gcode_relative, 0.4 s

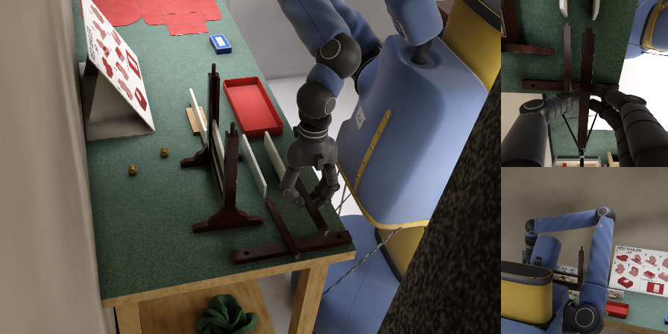R 440 296 128, -4 9 -99, -100 -3 4, 12, tips 0 -18 176, 15 16 178, -15 16 178. Base. Camera 830 1099 1010, -22 -71 -67, -97 24 6

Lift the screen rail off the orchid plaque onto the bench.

G91 G1 X-18.4 Y-20.4 Z-63.0 A0.9 B0.1 C0.1 S0.0
